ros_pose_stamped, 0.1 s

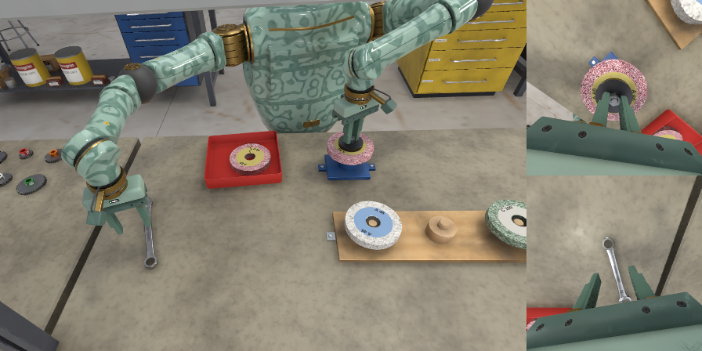R 542 -554 111, -1 0 -100, 7 -100 0, 50. L 407 19 118, 1 0 -100, 28 -96 0, 18. Base. Camera 1037 -335 678, -70 12 -71, 22 97 -6
right_pose: {position: {x: 0.5421, y: -0.5538, z: 0.1106}, orientation: {x: -0.999, y: -0.035, z: 0.003, w: 0.001}}
right_gripper: {position: 0.0499}
left_pose: {position: {x: 0.4067, y: 0.0193, z: 0.1179}, orientation: {x: 0.990, y: 0.140, z: 0.003, w: 0.001}}
left_gripper: {position: 0.0181}
base: {forward: 0.0000, left: 0.0000, turn_left: 0.000}

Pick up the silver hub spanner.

right_pose: {position: {x: 0.5422, y: -0.5535, z: 0.1109}, orientation: {x: -0.999, y: -0.035, z: 0.003, w: 0.000}}
left_pose: {position: {x: 0.4080, y: 0.0197, z: 0.1184}, orientation: {x: 0.990, y: 0.140, z: 0.006, w: -0.001}}
left_gripper: {position: 0.0281}
base: {forward: -0.0001, left: 0.0000, turn_left: 0.000}
